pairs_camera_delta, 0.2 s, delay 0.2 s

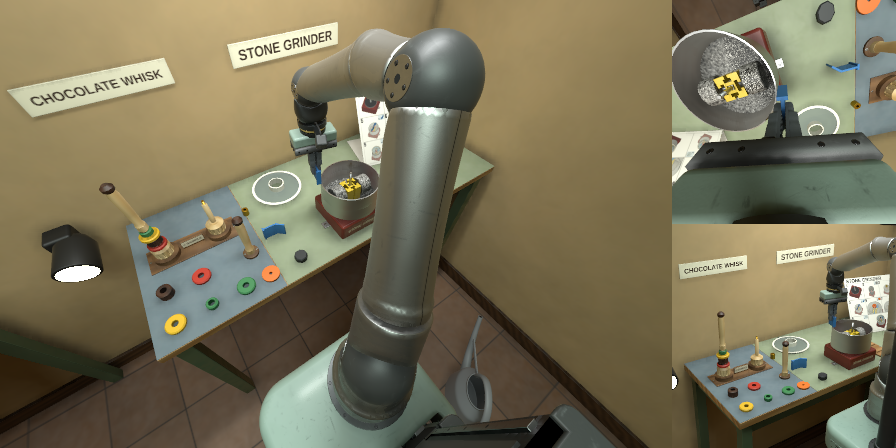R -57 -154 750, 0 63 78, -93 29 -23, 4. Camera 700, 0 -63 -78

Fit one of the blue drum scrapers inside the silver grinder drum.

position x=+67 y=-44 z=+17 rotation rx=+0.0 ry=-6.4 rz=-7.6 grip=-4
